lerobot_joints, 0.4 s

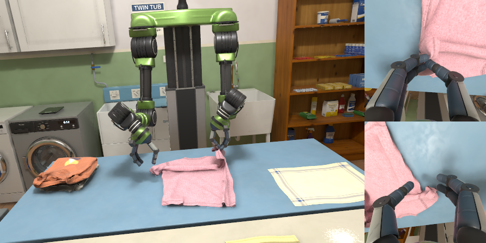R joints 15 8 108 48 -104 113, 518 -235 960, 5 11 -99, -34 -93 -12, 45, tips 0 -32 145, 12 31 146, -12 30 147. L joints -7 1 120 42 -109 116, 436 107 963, 0 0 -100, 0 -100 0, 0, tips 0 8 145, 12 -2 145, -12 -3 147. Torso joints 678. Base. Camera 1541 -138 1458, -95 6 -31, 8 99 -6
{"right_j1.pos": 14.5, "right_j2.pos": 8.4, "right_j3.pos": 108.4, "right_j4.pos": 48.3, "right_j5.pos": -104.1, "right_j6.pos": 113.1, "right_grip.pos": 36, "right_thumb_x.pos": 0.0, "right_thumb_y.pos": -31.9, "right_thumb_z.pos": 145.2, "right_index_x.pos": 11.5, "right_index_y.pos": 30.7, "right_index_z.pos": 146.4, "right_middle_x.pos": -11.5, "right_middle_y.pos": 30.4, "right_middle_z.pos": 146.6, "left_j1.pos": -7.1, "left_j2.pos": 0.9, "left_j3.pos": 119.9, "left_j4.pos": 42.1, "left_j5.pos": -108.8, "left_j6.pos": 115.7, "left_grip.pos": 0, "left_thumb_x.pos": 0.0, "left_thumb_y.pos": 7.9, "left_thumb_z.pos": 144.8, "left_index_x.pos": 11.5, "left_index_y.pos": -1.5, "left_index_z.pos": 145.5, "left_middle_x.pos": -11.5, "left_middle_y.pos": -3.3, "left_middle_z.pos": 146.7, "t1.pos": 677.6, "forward.pos": 0.0, "left.pos": 0.0, "turn_left.pos": 0.0}

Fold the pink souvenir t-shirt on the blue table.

{"right_j1.pos": 8.8, "right_j2.pos": 18.2, "right_j3.pos": 95.8, "right_j4.pos": 44.5, "right_j5.pos": -105.6, "right_j6.pos": 107.2, "right_grip.pos": 36, "right_thumb_x.pos": 0.0, "right_thumb_y.pos": -31.6, "right_thumb_z.pos": 145.2, "right_index_x.pos": 11.5, "right_index_y.pos": 30.4, "right_index_z.pos": 146.4, "right_middle_x.pos": -11.5, "right_middle_y.pos": 30.3, "right_middle_z.pos": 146.6, "left_j1.pos": -15.5, "left_j2.pos": 1.8, "left_j3.pos": 116.4, "left_j4.pos": 39.3, "left_j5.pos": -102.1, "left_j6.pos": 119.9, "left_grip.pos": 0, "left_thumb_x.pos": 0.0, "left_thumb_y.pos": -17.4, "left_thumb_z.pos": 129.5, "left_index_x.pos": 11.5, "left_index_y.pos": 15.9, "left_index_z.pos": 135.3, "left_middle_x.pos": -11.5, "left_middle_y.pos": 18.0, "left_middle_z.pos": 135.3, "t1.pos": 677.6, "forward.pos": -0.1, "left.pos": 0.0, "turn_left.pos": 0.0}
